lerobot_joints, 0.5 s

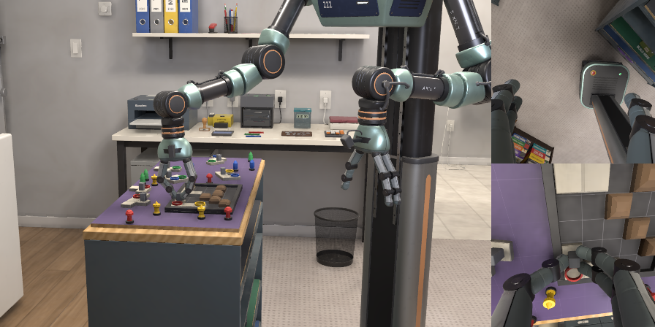R joints 28 -6 49 0 -79 -140, 537 -160 48, -4 9 -100, -80 60 9, 8, tips 0 -13 145, 12 12 147, -12 13 147. L joints -22 19 119 18 -96 99, 302 301 128, 0 0 -100, 0 -100 0, 126, tips 0 75 145, 12 -74 147, -12 -74 147. Torso joints 945. Base. Camera 1210 1248 464, -52 -83 -21, -85 53 1
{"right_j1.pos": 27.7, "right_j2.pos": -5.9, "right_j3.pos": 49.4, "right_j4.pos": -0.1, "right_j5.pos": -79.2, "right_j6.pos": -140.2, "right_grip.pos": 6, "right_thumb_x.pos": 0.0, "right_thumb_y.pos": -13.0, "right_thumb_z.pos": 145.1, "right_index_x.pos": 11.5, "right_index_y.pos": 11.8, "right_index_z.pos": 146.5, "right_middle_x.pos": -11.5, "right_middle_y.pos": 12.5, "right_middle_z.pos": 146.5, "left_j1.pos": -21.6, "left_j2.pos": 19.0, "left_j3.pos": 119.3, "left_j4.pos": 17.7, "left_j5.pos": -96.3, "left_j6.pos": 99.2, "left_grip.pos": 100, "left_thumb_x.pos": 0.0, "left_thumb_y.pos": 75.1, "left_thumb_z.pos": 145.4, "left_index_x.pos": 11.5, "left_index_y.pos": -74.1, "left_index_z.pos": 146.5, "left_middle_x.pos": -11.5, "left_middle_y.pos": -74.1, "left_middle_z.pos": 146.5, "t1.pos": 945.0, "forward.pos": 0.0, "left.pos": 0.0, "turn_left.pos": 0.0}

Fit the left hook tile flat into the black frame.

{"right_j1.pos": 27.8, "right_j2.pos": -5.9, "right_j3.pos": 49.1, "right_j4.pos": -0.1, "right_j5.pos": -79.0, "right_j6.pos": -140.2, "right_grip.pos": 16, "right_thumb_x.pos": 0.0, "right_thumb_y.pos": -20.2, "right_thumb_z.pos": 145.2, "right_index_x.pos": 11.5, "right_index_y.pos": 20.0, "right_index_z.pos": 146.7, "right_middle_x.pos": -11.5, "right_middle_y.pos": 19.4, "right_middle_z.pos": 146.7, "left_j1.pos": -21.6, "left_j2.pos": 19.0, "left_j3.pos": 119.3, "left_j4.pos": 17.7, "left_j5.pos": -96.4, "left_j6.pos": 99.2, "left_grip.pos": 100, "left_thumb_x.pos": 0.0, "left_thumb_y.pos": 75.2, "left_thumb_z.pos": 145.4, "left_index_x.pos": 11.5, "left_index_y.pos": -74.1, "left_index_z.pos": 146.5, "left_middle_x.pos": -11.5, "left_middle_y.pos": -74.1, "left_middle_z.pos": 146.5, "t1.pos": 945.0, "forward.pos": 0.0, "left.pos": -0.1, "turn_left.pos": 0.0}
